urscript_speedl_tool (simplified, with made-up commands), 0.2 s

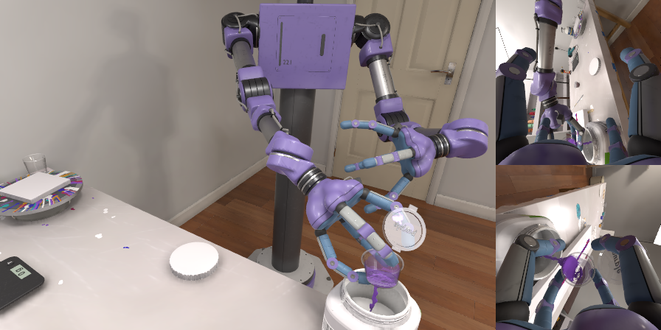R 255 411 474, 61 44 -66, -29 -65 -70, 75, tips 0 -47 179, 47 0 179, 1 47 179, -48 0 179. L 285 361 758, -96 28 -2, 12 48 87, 195, tips 0 110 179, 110 0 179, 0 -111 179, -110 0 179. Camera 637, 0 43 90, 100 -1 0

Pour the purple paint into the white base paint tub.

right: speedl(in_tool([0.009, -0.018, -0.012, -0.08, 0.06, -0.63]), a=5)
right: rq_move(176)
right: set_thumb([0.000, 0.000, 0.000])
right: set_index([0.000, 0.000, 0.000])
right: set_middle([-0.005, 0.004, 0.000])
right: set_ring([0.000, 0.000, 0.000])
left: speedl(in_tool([0.000, 0.000, 0.000, 0.00, 0.00, 0.00]), a=5)
left: rq_move(0)
left: set_thumb([0.000, 0.000, 0.000])
left: set_index([0.000, 0.000, 0.000])
left: set_middle([0.000, 0.000, 0.000])
left: set_ring([0.000, 0.000, 0.000])
